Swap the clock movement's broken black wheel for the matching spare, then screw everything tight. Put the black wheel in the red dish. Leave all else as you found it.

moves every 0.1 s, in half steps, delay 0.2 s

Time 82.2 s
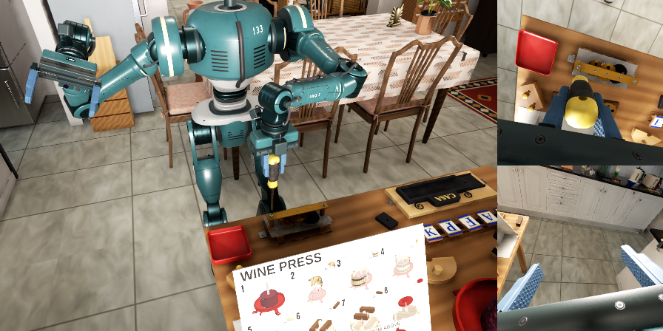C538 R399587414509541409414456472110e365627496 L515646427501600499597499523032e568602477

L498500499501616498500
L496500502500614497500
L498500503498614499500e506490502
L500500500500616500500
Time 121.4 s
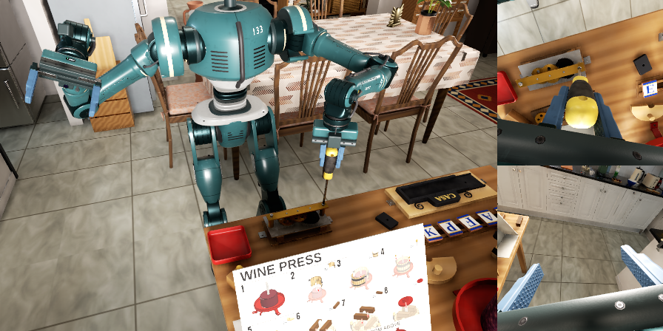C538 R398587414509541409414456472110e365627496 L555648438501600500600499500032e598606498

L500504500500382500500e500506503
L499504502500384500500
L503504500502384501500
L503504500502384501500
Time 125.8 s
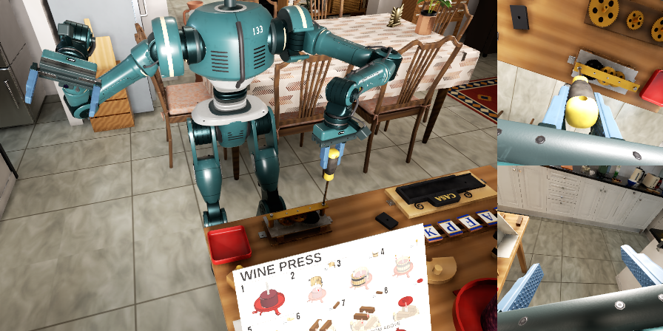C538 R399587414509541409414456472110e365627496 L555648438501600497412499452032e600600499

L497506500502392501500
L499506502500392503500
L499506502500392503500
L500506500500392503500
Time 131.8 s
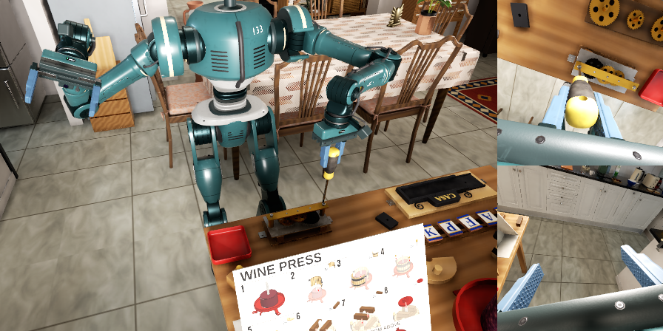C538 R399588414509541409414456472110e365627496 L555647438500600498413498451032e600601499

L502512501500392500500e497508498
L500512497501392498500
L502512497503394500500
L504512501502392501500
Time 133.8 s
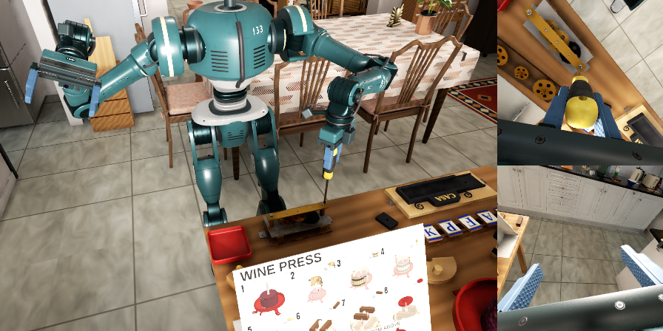C538 R399587414509541409414456472110e365627496 L555647438500600499561501579032e598607498

hold
L498504503503492500500
L498498503503488500500
L498484503
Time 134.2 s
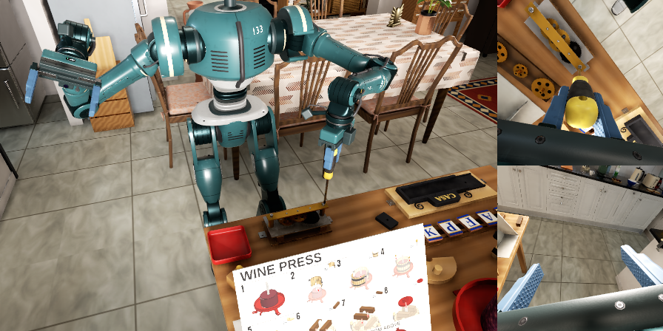C538 R399587414509541409414456472110e365627496 L556647438499600499560501580032e598607498

L501470498502504501500e506472499
L502474501499544502500e509466502
L502490501499586502500e506478502
L502500501499608502500e501488498
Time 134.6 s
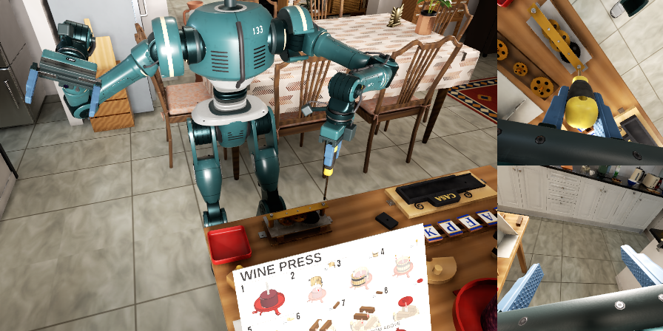C538 R399587414509541409414456472110e365627496 L555644438499600501560500580032e598605498

L498500499500612500500
L497500498500612500500
L500500500499614502500
L503500500499612502500
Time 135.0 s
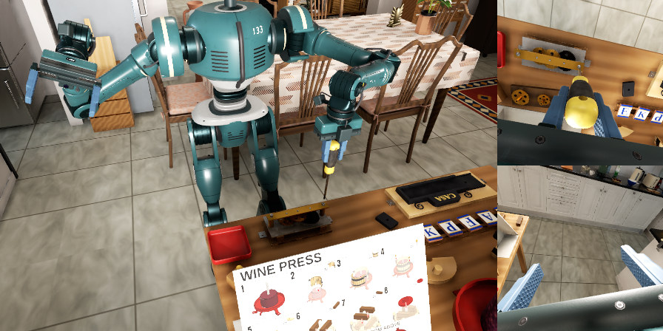C538 R399587414509541409414456472110e365627496 L555643438499600501599501516032e599602498

L503500500499612502500e503492502
L499500502497612500500
L499500502497614500500
L498500499500614500500
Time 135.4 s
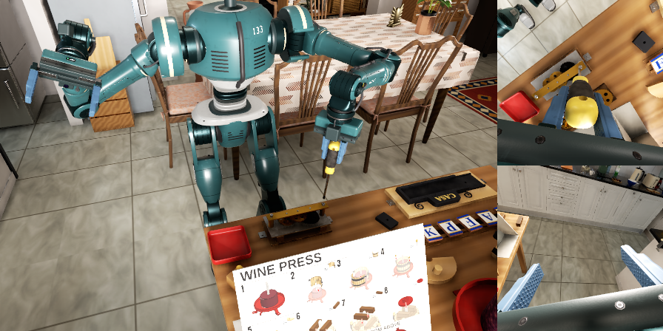C538 R399587414509541409414456472110e365627496 L556643438499600501580501440032e599601498

L498500499500614500500
L500500500499614502500e503492502
L502500501499614502500
L502498501499612502500
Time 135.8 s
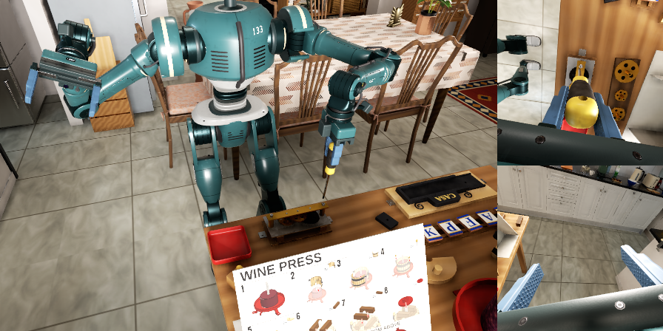C538 R399588414509541409414456472110e365627496 L555643438499600500510500400032e599600498

R504502501500498500460 L500498500499612502500
R525516503503492500460 L501500498499612502500e502494501
R550532507507482498460 L499500502497614500500
R576546508510474497460 L499500502497614500500
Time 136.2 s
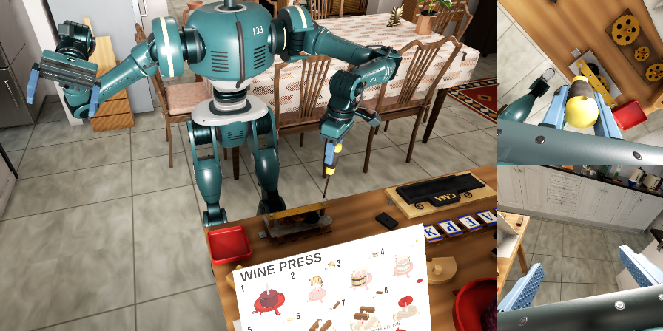C538 R399588414509541409415456471102e365627496 L556643438499600500435500424032e599599498

R591556512511468495460 L502500501497606500500
R597560514514464495464 L504494498491566496500
R597562514514464495500 L510492503479522495500
R597560514512464497500 L513502509469498492500
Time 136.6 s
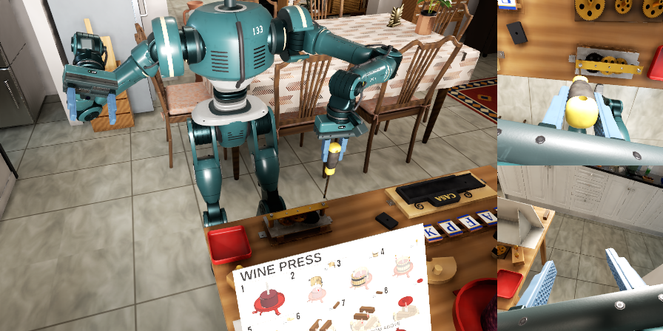C538 R416598416528547416421461452066e366630497 L556643438499600499400499491032e600599499

R597558517512464497500 L515520511465492490500e534504548
R597558517512464497500 L518526509465492490500
R595558515512466494500 L520526510464492491500
R595558515512464494500 L522526511464492491500
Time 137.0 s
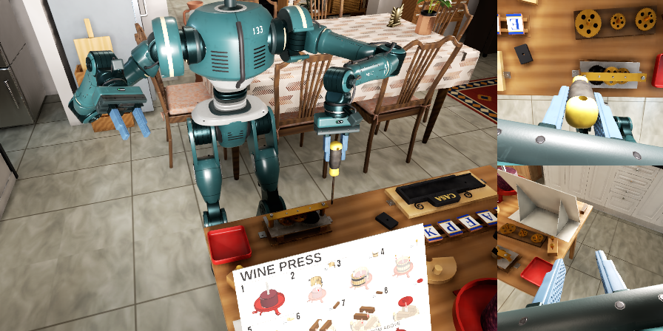C538 R436611419549553431436469430044e368632496 L558645440506597477400504491032e605599506

R595558515512464497500 L522526511464492491500
R595558515512464497500 L520528510464492491500
R594556514512466497500 L521530508464492491500
R594558514512468501500 L521532508464492488500
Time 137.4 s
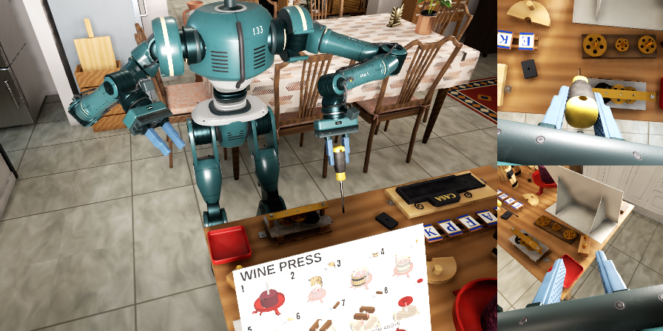C538 R456623423566557451455478414044e369631491 L563650442514587453402507484032e611602516

R593558511510472510500 L525534511463494490500
R593560511508474516500 L524538508463496493500
R595560513507474518500 L527542507462498494500
R592560513507476518500e589530449 L525548506462500494500
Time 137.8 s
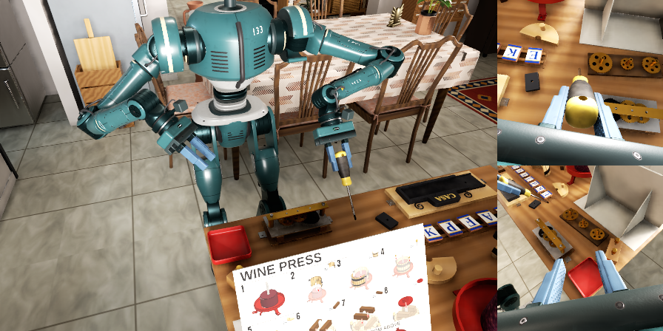C538 R476636425573563471476484404044e379636480 L567658444523571433403509477032e613608525

R591558512507476518500 L525554506460502493500
R592558510507476518500 L526554505462502494500
R590560509507476518500 L531558505461504496500
R588558508507478518500 L531558505461504496500
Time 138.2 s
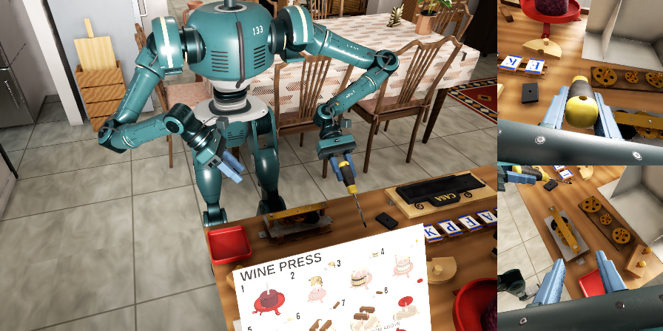C538 R498650428567574490498488401044e402642466 L573670446525546415403506475032e613617537

R589556511507478518500 L530566507459504495500
R589556511507476518500 L524564505459502495500
R587556510507476518500 L525558506464504496500e471552489
R577554510505480516500 L519558504471504496500
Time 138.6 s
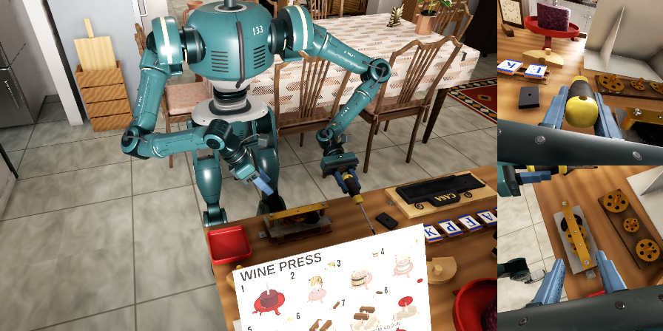C538 R516662430557582505516494401044e422642459 L580684447523519405403502477032e610627541

R566552509503484512500 L513562499480502497500
R553550509502492507500 L505558496488500499500
R543548509 L504548495
R533542509 L501536498
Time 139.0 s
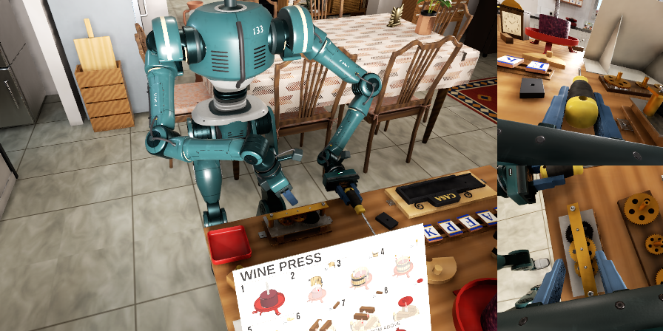C538 R531674431548587514528500404044e439640457 L583696447522504402402500478032e603637537

R524532508 L500524500
R512516504 L500512500
Re505508506
hold
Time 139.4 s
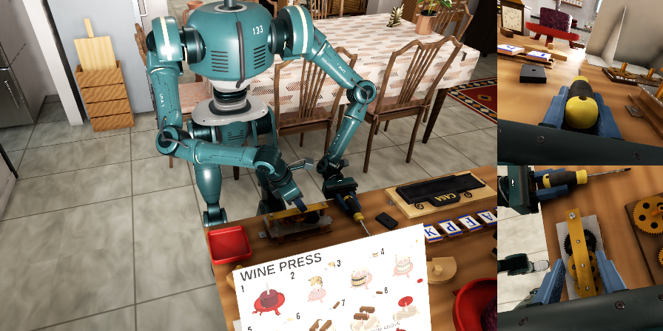C538 R536680433548587514527500404044e443641459 L583702447522504402402500478032e600640536

R500500500
hold
hold
R494518498501500498500 L502500501500500500514
R488534496500500497500
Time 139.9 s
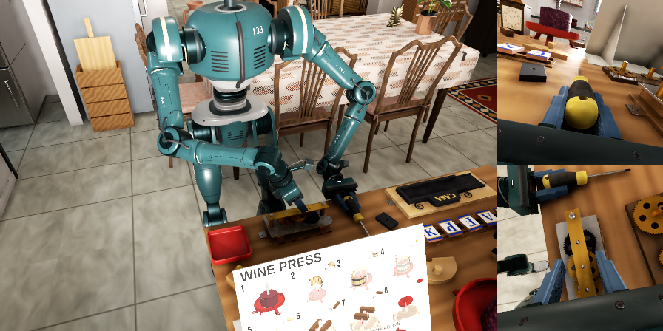C538 R536681433548587514527500404044e444642460 L583702447522504402402500478032e600641536

R490540497 L500500500
R496534499
R500520500
hold
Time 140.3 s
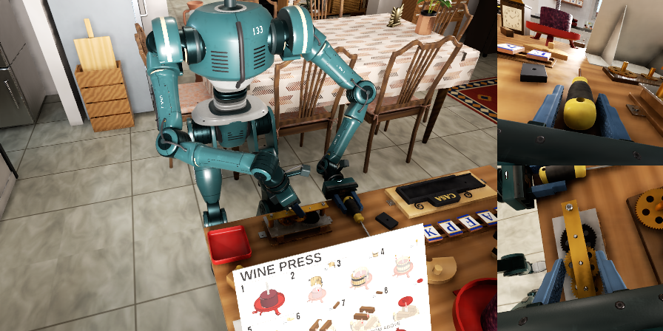C538 R535687432549586513527499404044e442644461 L583702447522504402402501478046e600641536

hold
R500500500501500498460
R500500500501500498460
R498500499500500500460
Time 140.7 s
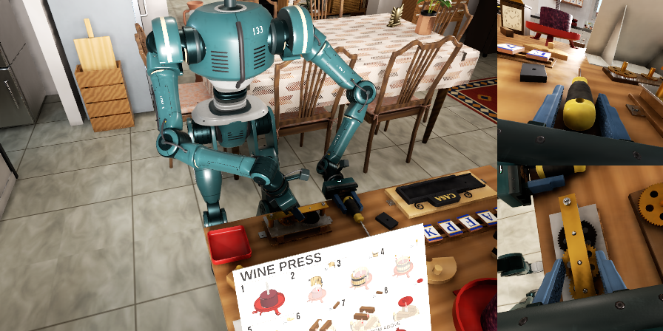C538 R535689432549586513527499404044e442644461 L583702447522504402402500478046e600641536

hold
R500500500
hold
hold
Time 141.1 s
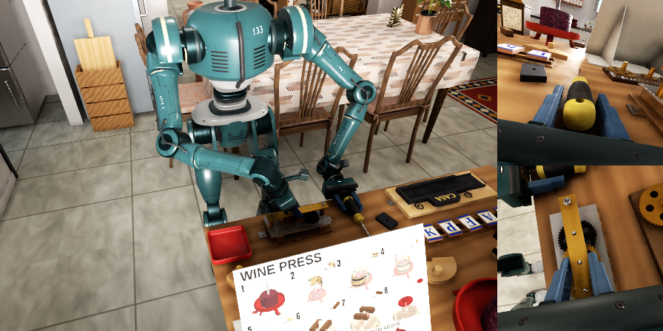C538 R534689432550586514527500404024e442645462 L583702447522504402402500478046e600641536

hold
R500494500 L496494519
R500490500 L493488537
R500484500 L490488547
R500486500 L491488543
R500490500 L493490537
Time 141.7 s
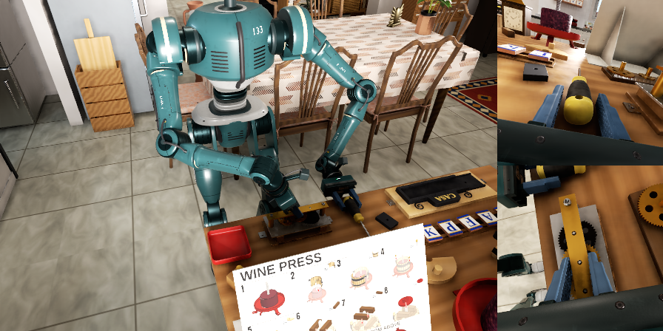C538 R535688432549586514527500404024e442644461 L582701451522504402402500478046e601640538

L495492526e507490508
R500498500 L498496513
hold
hold
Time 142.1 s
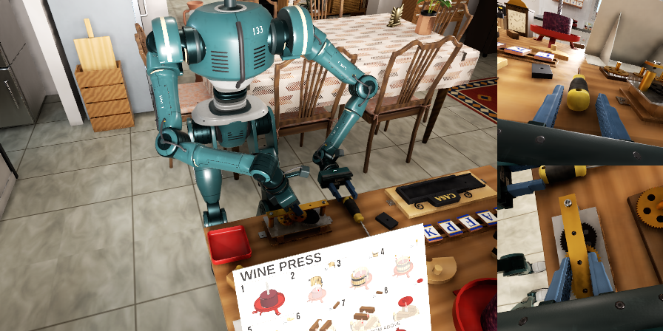C538 R534686433549586514527500404024e442644461 L581699459522504402402501478046e603638542

hold
R500504500
R500510500
R500512500
R500512500
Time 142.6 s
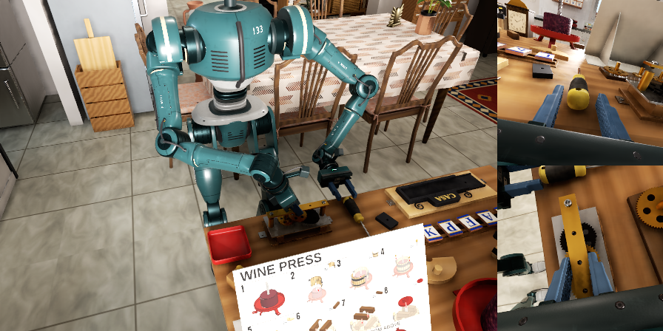C538 R534686432549586514527500404024e442644461 L580699459522504402402500478046e603637542

hold
hold
hold
R500494500
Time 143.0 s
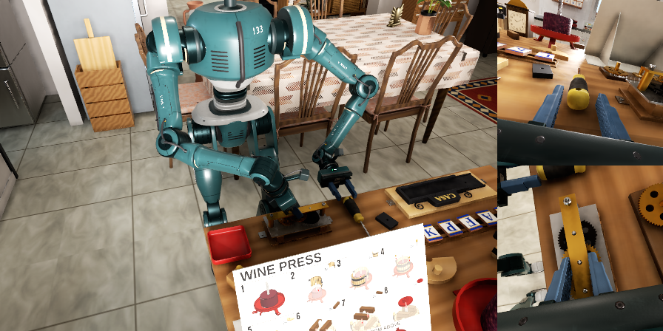C538 R535689432549586514527500404024e442644461 L580699459522504402402500478046e603637542

R500488500
R498486499
R498486499
hold
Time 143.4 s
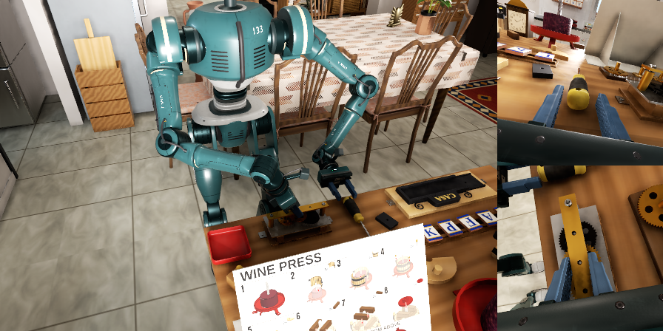C538 R535688432549586514527500404024e442644461 L580699459522504402402500478046e603637542

hold
R500490500
R500506500 L500502500
R500516500 L503514490
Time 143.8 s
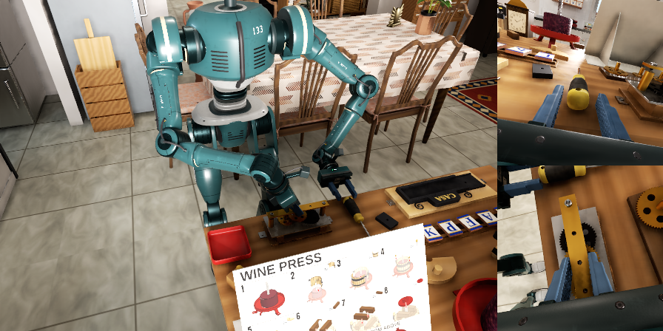C538 R535686432550586514527499404024e442644461 L580699459522504402402500478046e604637542

R500514500500500500520 L505522476502500501500
R499510502 L508518462
L510508455
L511502458
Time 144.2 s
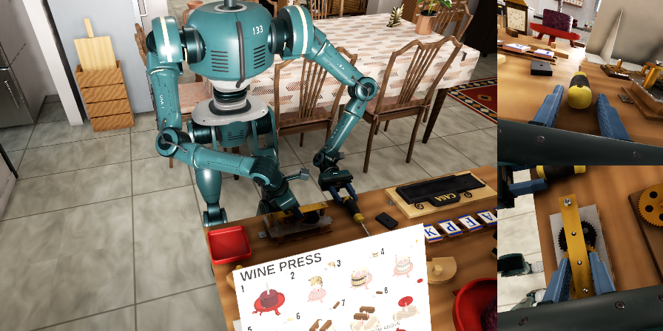C538 R535688432550586514527499404032e442644461 L581702456522504402402500478046e602639540

R500494500 L508500466500502500460
R500470500 L505500479500500500460
R497444498 L502502494500500500460
R488432496e491486486 L498500499500500500462
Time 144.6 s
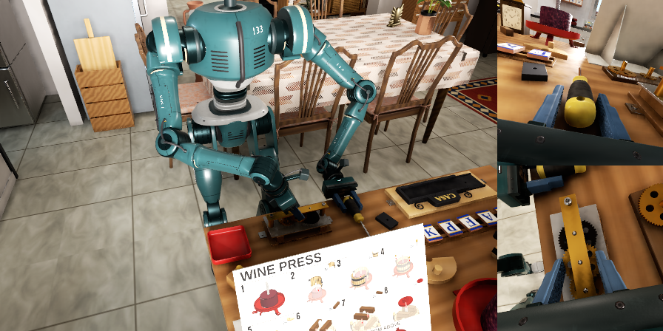C538 R534688433549586514527500404044e442644461 L583702448521504402402500479042e600640536

R480434493 L499500502
R478450493
R480464493
R488482496
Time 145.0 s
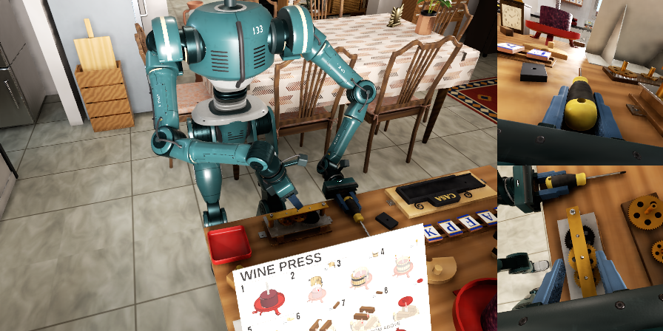C538 R532674431550586513527499404044e440641459 L583702447521504402402500479033e600640536

hold
hold
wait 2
R472496507500506500540 L498468503
R441492513500512500540 L493434502502500501500
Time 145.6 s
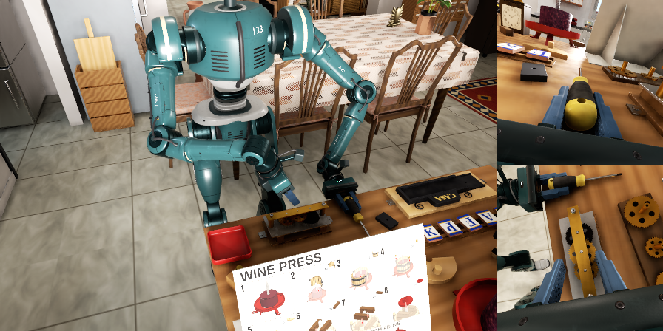C538 R529671431549586514527499404044e437640457 L583702447521504402402500479033e600640536

R413488518500518500540 L479410495509500504500
R403486521500520500540 L459408488520502507500e538442508
R399488520502520501540 L444412481526504509500
R395488517503520500539e401508537 L435414477530506510500
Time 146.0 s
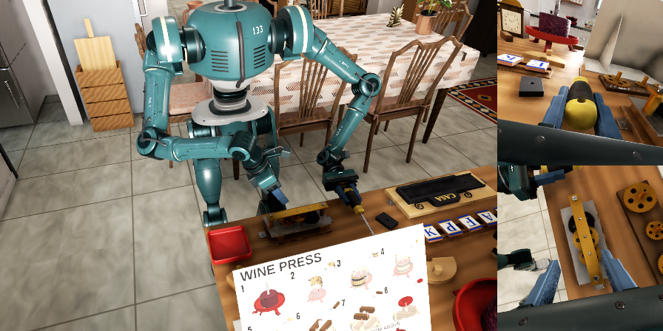C538 R519669433550586510520499402062e426642459 L581691447522508403402499478033e606634539

R393490513503520500500e400502541 L431418476532506511500
R393492511500520500500e398492544 L432418477531506512500
R392492508500522500500e398482547 L431422479532506511500
R392494505502524501500 L428424477532506511500
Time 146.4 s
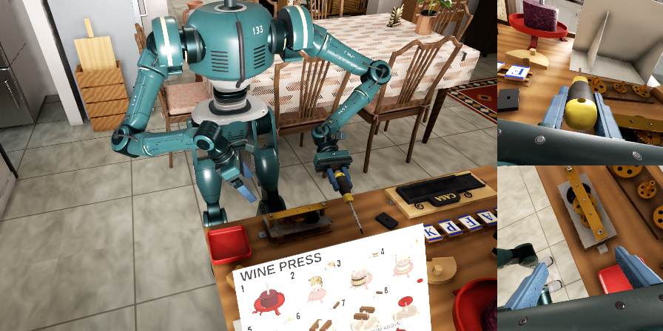C538 R497667437552586503505500400098e405644466 L568673443518530406402497481033e611623537

R393496503502524501500 L425434477535504510500
R392496502502524501500 L428442477536504509500
R390496501500524500500 L437454481538506506500
R393498501500524500500 L448466487538506503500
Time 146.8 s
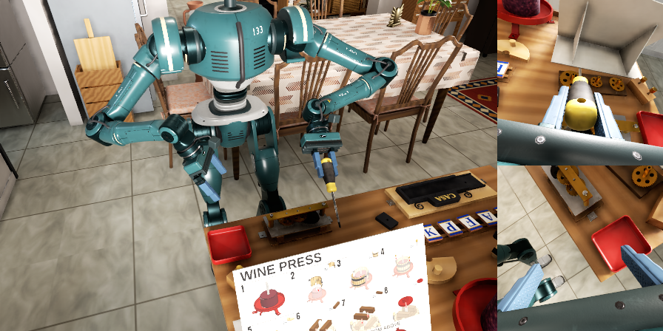C538 R474665439551586494488500401110e383638477 L554657438511552415402493483033e610618524

R407498501500520500500 L460478490533506502500
R420498501500516500500 L467484491527504500500
R427496498500516500500 L472484491524504501500
R438496499502512501500 L475486494519504501500
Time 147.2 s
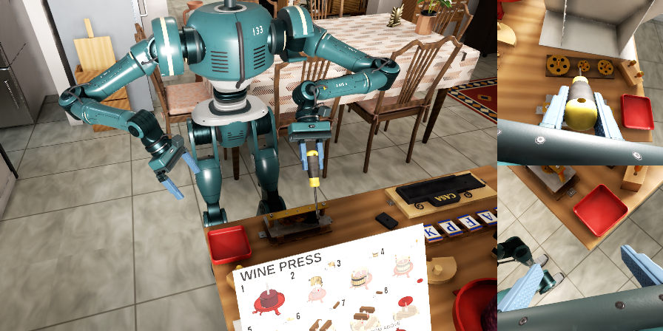C538 R453665439550586486472500404110e364621490 L542649435506572431401495485033e604611508

R459498502502508501500e496326475 L479490495516502502500
R467500501500506500500e516354472 L484494495514502501500
R464498498498508499500e518394489 L482492494513502499500
R460498500499508502500 L481492496513502499500
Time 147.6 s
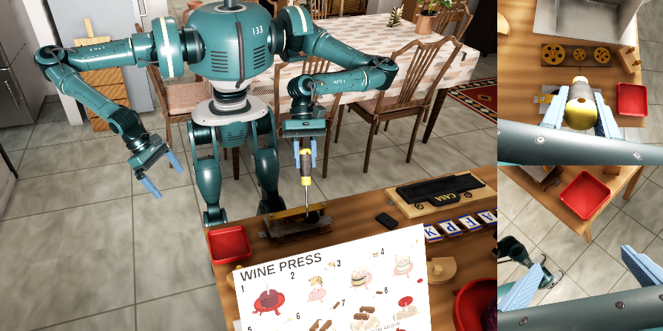C538 R440664440548586482463501407110e359582490 L536646433504583444401496487033e599607499

R454498501499510502500 L478490493517504500500
R446498500500512500500 L465486490526504502500
R443498500500512500500 L455480487536506502500
R457500501500508500500 L451478486539506501500
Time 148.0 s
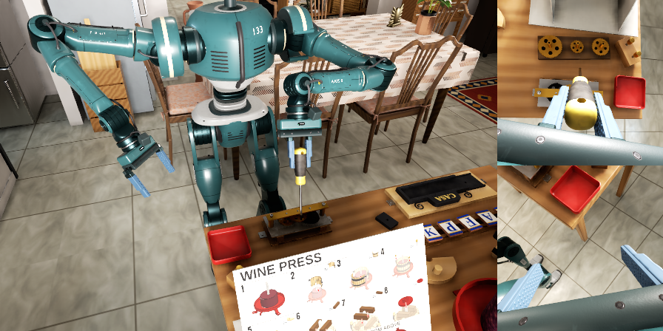C538 R432664440547586479458500409110e361571490 L533645432503588452401497488033e595606495

R474500501500504500500 L451478486537506500500
L452480487536506502500
L458484489532506501500
L467494491526506502500
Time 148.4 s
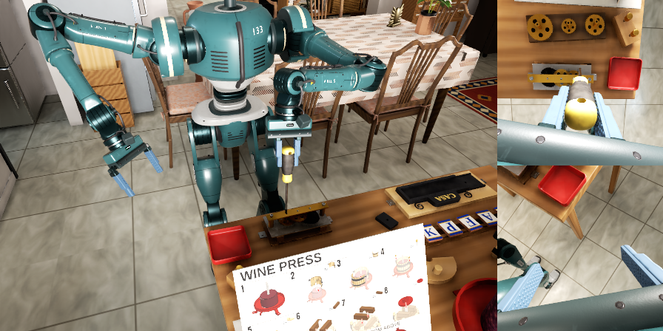C538 R423663439545586475452500412110e361566495 L523641429501597478400499492033e582601484

L475508494519504501500
L488524496
L496528499501500498500
L500516500
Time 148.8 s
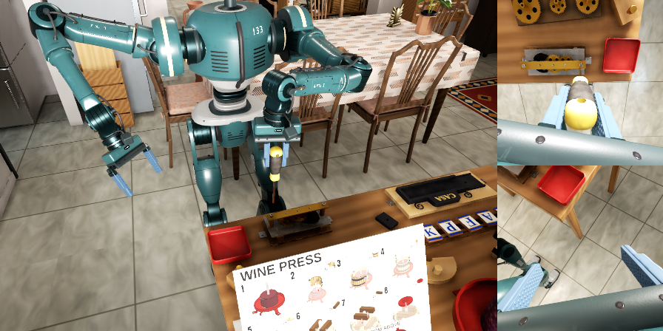C538 R423663439545586475452500412110e361566495 L515640427499600498400499496033e571599477

L500504500500500500500
hold
hold
L500506500e500498500
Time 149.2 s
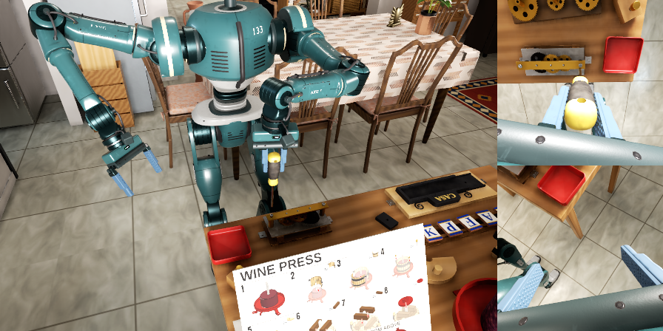C538 R423663440545586475452500412110e361566495 L515643427500600498400500496033e570600477

L500514500e500500500
L498516499
L498514499
L499512502
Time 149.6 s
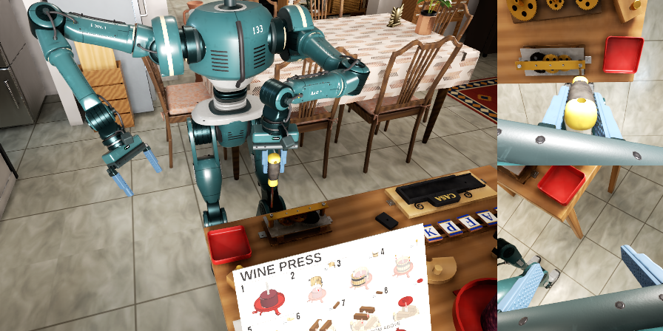C538 R423663440545586475452500412110e361566495 L515645427500600499400500496033e570600477

L499512502
L500512500
L500512500500492500500
L498514499500456500500
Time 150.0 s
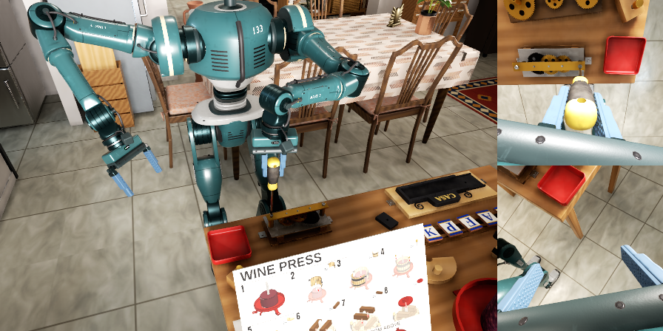C538 R423663440545586475452500412110e361566495 L514647427500600498400500496033e570602478

L500514497502414501500
L503514500500392503500
L503512500500390503500e503514502
L503512500500388503500e503512502
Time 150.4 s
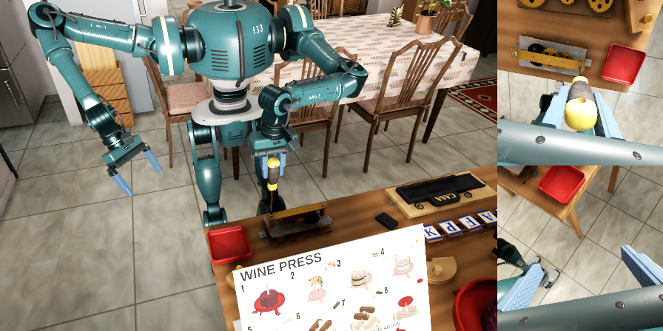C538 R423663440545586475452500412110e361566495 L514648427500600499406500466033e569603477

L499512502502388501500
L499508502503386502500
L500508503502388504500
L500510503502388504500
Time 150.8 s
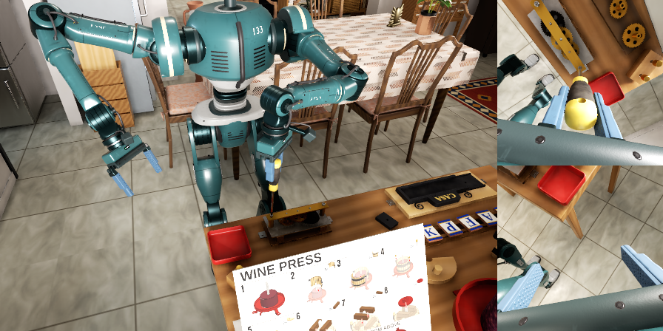C538 R423663440545586475452500412110e361566495 L515648427500600498459498409033e569605478

L496510505500388503500
L495506504502388501500
L497506500503386502500e494510501
L499506502503382502500e502496501
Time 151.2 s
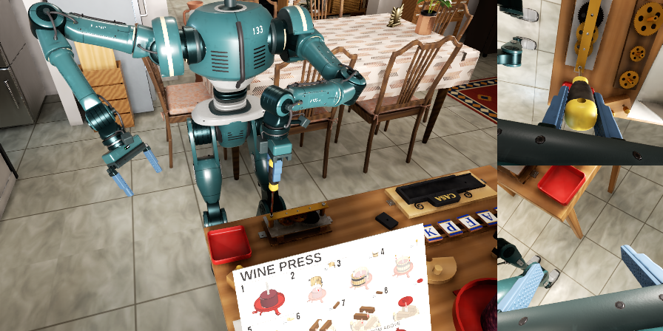C538 R423663440545586475452500412110e361566495 L515648427500600497537498407033e569608478

L500506503503376502500
L499506504503378502500e499506502
L502506504504380505500
L502506501504380505500e503496500
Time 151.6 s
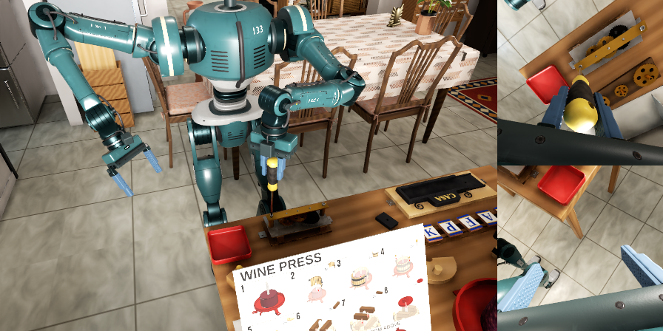C538 R423663440545586475452500412110e361566495 L514648427500600496592498460033e568609478

L499506502502382504500
L500504500502382504500
L500504500502382504500e498500499
L500504500500380503500e501492498
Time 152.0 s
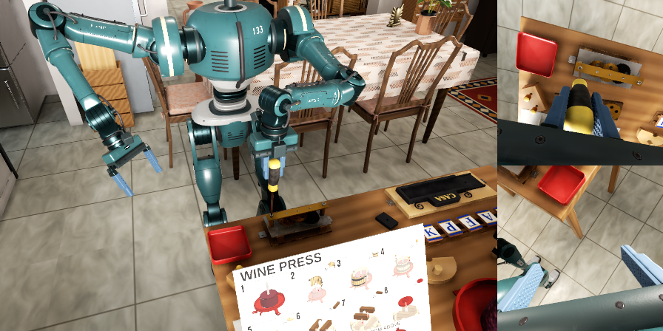C538 R423663440545586475452500412110e361566495 L514649427501600497588501547030e568610478

L500504497502384501500
L502504497502410501500
L504504498500438500500
L504504501500468500500
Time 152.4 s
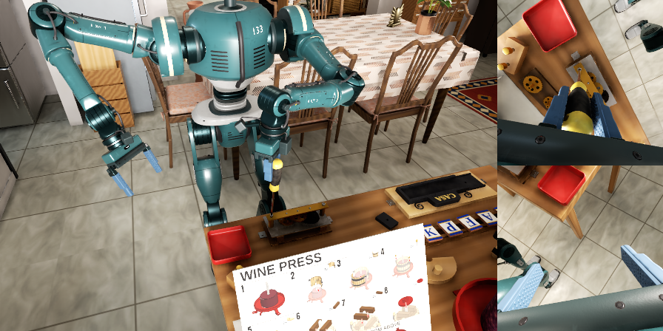C538 R423663440545586475452500412110e361566495 L514649427500600498538502593031e568609478

L501504498501486498500
L498500499
hold
hold
